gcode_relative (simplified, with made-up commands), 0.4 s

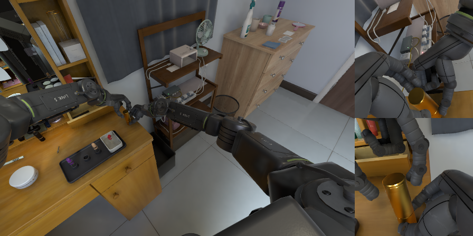R 661 -21 19, -6 77 -64, 100 8 1, 10, tips 13 23 105, 13 54 106, 5 38 52, -9 36 47, -18 35 43. L 658 -13 75, -14 -14 -98, -73 68 1, 32, tips 12 -17 104, 20 -62 105, 6 -61 105, -8 -34 55, -18 -32 50. Base. Camera 128 -31 567, 62 -26 -74, -39 -92 0

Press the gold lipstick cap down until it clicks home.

T1 G91 G1 X0.0 Y0.0 Z0.0 A0.0 B0.0 C0.0 S0.0
T2 G91 G1 X-0.1 Y0.1 Z-2.5 A-0.2 B-0.4 C-0.5 S18.9
T2 M100 (thumb) 0.1 -4.7 0.0
T2 M100 (index) 0.0 7.8 0.0
T2 M100 (middle) 0.0 6.8 0.1
